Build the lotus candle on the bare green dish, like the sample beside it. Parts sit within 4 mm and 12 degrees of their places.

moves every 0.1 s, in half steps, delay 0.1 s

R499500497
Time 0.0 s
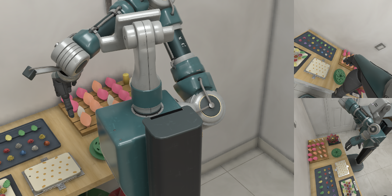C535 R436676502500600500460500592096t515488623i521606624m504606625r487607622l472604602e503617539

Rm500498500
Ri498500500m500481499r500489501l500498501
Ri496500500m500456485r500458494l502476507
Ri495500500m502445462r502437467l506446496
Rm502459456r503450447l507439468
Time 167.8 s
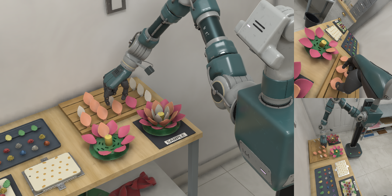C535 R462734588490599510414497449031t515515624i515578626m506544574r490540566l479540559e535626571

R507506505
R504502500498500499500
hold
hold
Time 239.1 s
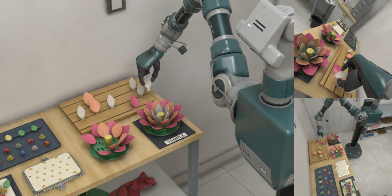C535 R492728609491599511415497448015t515526624i515567625m506545564r490542557l478541552e547623571

R463484444498506499500
R448492420497508501500
R433498398497510501500
R426500386498510499500
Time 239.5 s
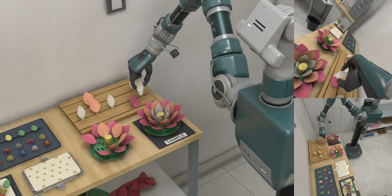C535 R481726592491599510412496453015t515526624i515567625m506545564r490542557l478541552e546617566

R422500380498510499500
R422498380497510501500
R426498384497510501500
R432500391499510502500
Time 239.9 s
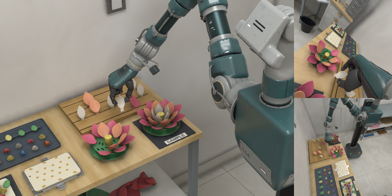C535 R464726567492599509408496460015t515526624i515567625m506545564r490542557l478541552e540615563

R444504410499508502500
R457508433497506501500
R476510461
R488508482499502502500
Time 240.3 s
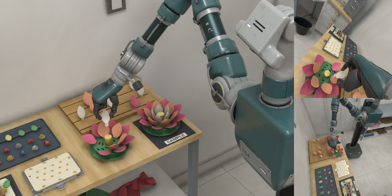C535 R454727552492599508407496464015t515526624i515567625m506545564r490542557l478541552e535619565

R499504493
R502500496
R503498499
hold
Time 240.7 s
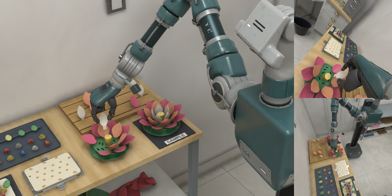C535 R453728551491599508406495465015t515526624i515567625m506545564r490542557l478541552e535621567

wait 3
R504500500
hold
hold
R503498499
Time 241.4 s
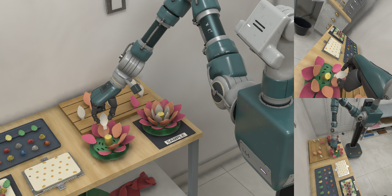C535 R454728551491599508407495465015t515526624i515567625m506545564r490542557l478541552e535621567

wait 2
R502502501
R501506503
R502516505503500499500
R503524508
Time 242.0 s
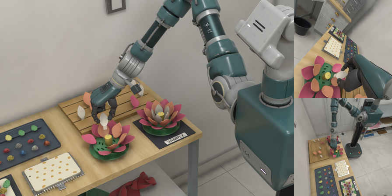C535 R454730552492599509406495465015t515526624i515567625m506545564r490542557l478541552e535622568

R501534507503500499500
R502540505
R502538501
R503530499
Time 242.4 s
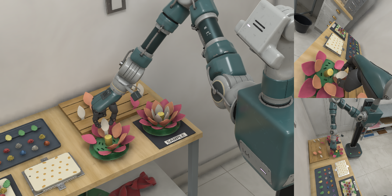C535 R454738554492599510406496465015t515526624i515567625m506545564r490542557l478541552e535631573

R502518496t501506499r500501500
R502510496
hold
R503500499
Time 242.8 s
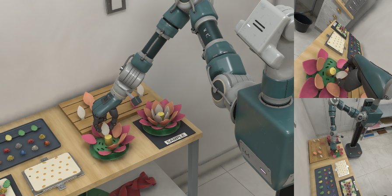C535 R454741554492599510406496465015t515526624i516567625m506545564r490542557l478541552e535634575

hold
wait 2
R503500497504500500500
R504502495
R502506496
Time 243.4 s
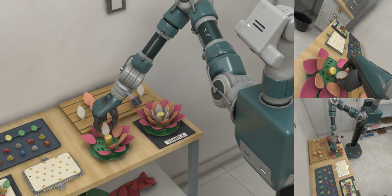C535 R454741554493599512406497465015t515526624i516567625m506545564r490542557l478541552e535635576

R501510498502500501500
hold
hold
hold
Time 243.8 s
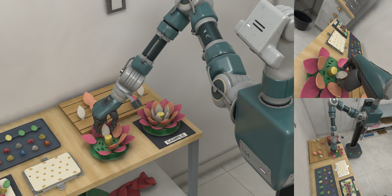C535 R454742553492599513406497465015t516526624i516567625m506545564r490542557l478541552e535637577

hold
hold
hold
R503502499
R503506499
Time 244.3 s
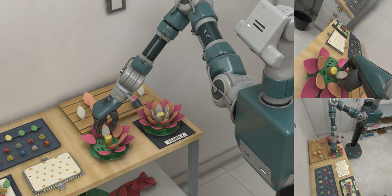C535 R454742553492599513406497465015t516526624i516567625m506545564r490542557l478541552e535637577

R501508498
R501508498
R503508499
hold
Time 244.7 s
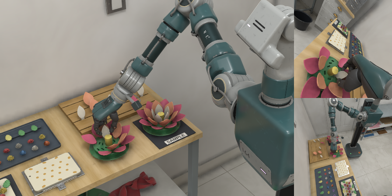C535 R454744553492599513406497465015t516526624i515567625m506545564r490542557l478541552e535639578

R503502499t500503499i500497499
Rt500499500i500499500
Ri500501500
Rt500499500i500502500
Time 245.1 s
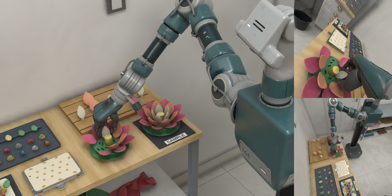C535 R454745553492599513406497465016t515525624i515567625m506545564r490542557l478541552e535640578

Rt500498500i500503500
Ri500502500
Ri500502500m500500501r500500501l500500501
Rm500499505r500498503l501498503
Ri500501500m500499507r500498504l500499503
Rm500499507r500499503
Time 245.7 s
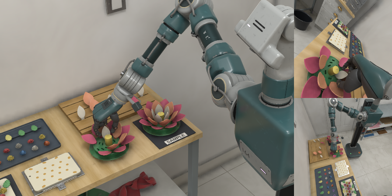C535 R454745553492599513406497465020t515523624i515571625m506544568r490541560l478540554e535640578

Rr500500502l500500502
Rr500500502
Rm500500502r500500502l500500502
Rr500500502
Rr500500502l501500502
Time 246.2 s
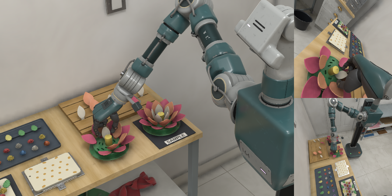C535 R454745553492599513406497465020t515522624i515571625m506543574r490541563l478540557e535640578

R503496497r500500502
Rr500500502
R501494498t500498500i500502500l500499501
R500492500
R503492499
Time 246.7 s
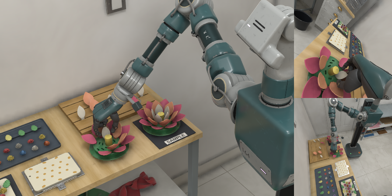C535 R454744553492599513406497465021t515522624i515573625m506543574r490540566l479539559e535639578

R503490499
R503490499
hold
hold
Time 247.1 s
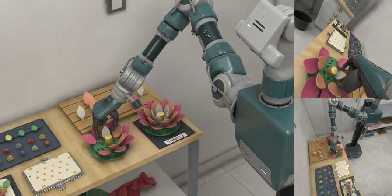C535 R454742553492599513406497465022t515521624i515573625m506543574r490540566l478539560e535637577

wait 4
R503496499
R501488498
R502480496
R503474499
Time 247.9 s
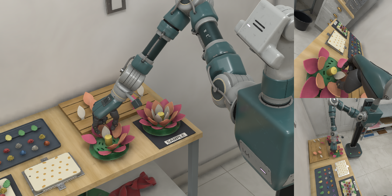C535 R454741553492599513406497465022t515521624i515573625m506543574r490540566l478539560e535636576

R503470499
R505474502
R509478510500498500500t500496500i500503500
R518486530502496501500t500492500i500507500
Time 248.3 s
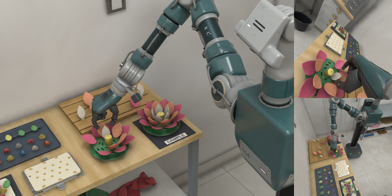C535 R454735554492599513406497465023t515521624i515574625m506543574r490540566l478539560e535627572

R528492550505494502500
R540496572505492502500
R551498592507490503500
R557500604509488504500
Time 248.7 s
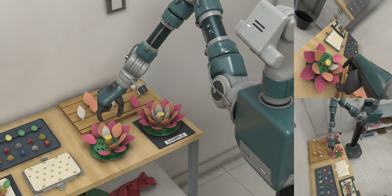C535 R461734567490598516409497460033t515513624i515580625m506543574r490540566l478539560e542624571

R560500607508488506500
R559498605507488503500
R555500599507490503500
R543504580507492503500
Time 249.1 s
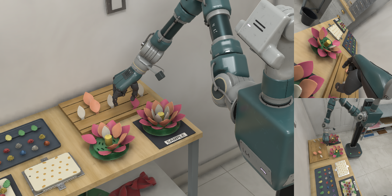C535 R473734590486597520413497451034t515513624i515580625m506543574r490540566l478539560e549625572

R533508558505494502500
R520510533504496502500
R509508515
R503504503
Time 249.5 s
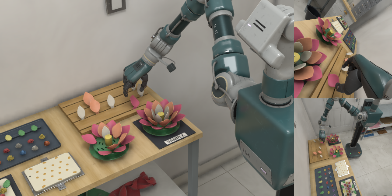C535 R479736602483596523415497447034t515513624i515580625m506543574r490540566l478539560e551628574

R501500498501500498500
hold
hold
hold
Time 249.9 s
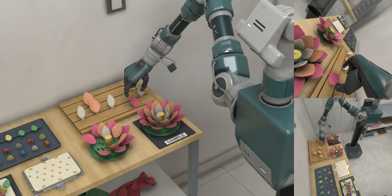C535 R479736602483596523415498447034t515513624i515580625m506543574r490540566l478539560e550628574

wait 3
R499500497
hold
R499498497
hold
hold
R499500502
R496500509
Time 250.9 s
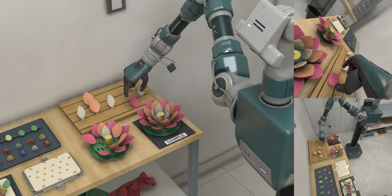C535 R479736602483596523415498447034t515513624i515580625m506543574r490540566l478539560e550628574

R490506517
R486516522
R487534520
R493548512
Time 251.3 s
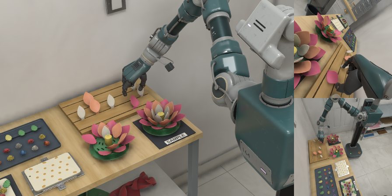C535 R477739607484596523415498448034t515513624i515580625m506543574r490540566l478539560e546632577

R496540505
R500524500
hold
R502502496
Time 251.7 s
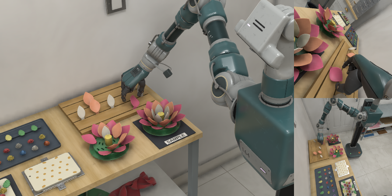C535 R476746608483596523415498448034t515513624i515580625m506543574r490540566l478539560e545637579

hold
hold
R501502498
R501506498
